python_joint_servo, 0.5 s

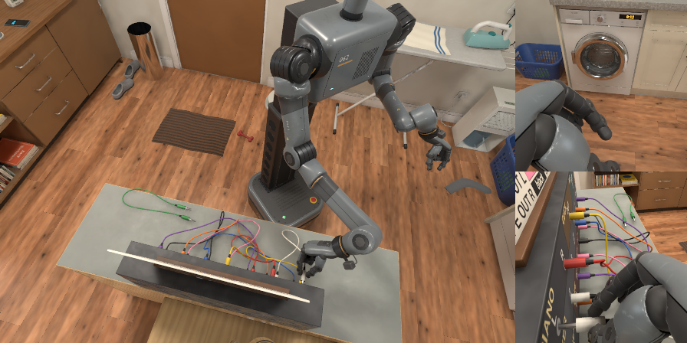R joints 24 6 3 70 -35 -111 165, 535 -423 178, 33 -48 -81, -91 -38 -15, 0, tips 14 36 123, 24 58 126, 6 45 64, -14 43 57. L joints -12 25 -26 126 -19 -81 115, 482 240 207, 48 -30 -83, -35 -93 14, 12, tips 17 -27 123, 25 -66 125, 6 -44 75, -13 -40 67. Torso joints 837. Base. Camera 594 -684 1076, -43 31 -85, 52 85 5
right.servo_j([0.421, 0.100, 0.046, 1.227, -0.603, -1.938, 2.883])
right.gripper.move(0.000)
right.move_thumb(0.014, 0.036, 0.123)
right.move_index(0.024, 0.058, 0.126)
right.move_middle(0.006, 0.045, 0.064)
right.move_ring(-0.014, 0.043, 0.057)
left.servo_j([-0.218, 0.440, -0.462, 2.192, -0.334, -1.407, 2.002])
left.gripper.move(0.012)
left.move_thumb(0.017, -0.027, 0.123)
left.move_index(0.025, -0.066, 0.125)
left.move_middle(0.006, -0.044, 0.075)
left.move_ring(-0.013, -0.040, 0.067)
torso.move(0.837)
base.move(0.000, 0.000, 0.000)

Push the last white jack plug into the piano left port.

right.servo_j([0.445, 0.110, 0.053, 1.189, -0.594, -1.924, 2.886])
right.move_thumb(0.019, 0.057, 0.116)
right.move_index(0.022, 0.035, 0.115)
right.move_ring(-0.014, 0.043, 0.056)
left.servo_j([-0.213, 0.438, -0.463, 2.188, -0.334, -1.409, 2.002])
left.move_thumb(0.017, -0.026, 0.123)
left.move_middle(0.006, -0.044, 0.074)
